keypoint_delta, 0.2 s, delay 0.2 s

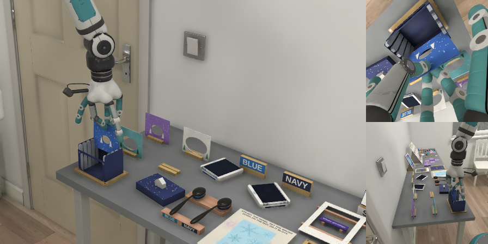R -200 620 1323, 4 100 6, 63 -7 78, 1, tips 0 -4 145, 89 -29 145, 6 9 148, -6 9 148, -90 -30 145. Camera 772, 2 41 91, 100 -4 0

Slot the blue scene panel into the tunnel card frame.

R500546499502500503496500496t500504498i500500500m497496498r503496498l500500500
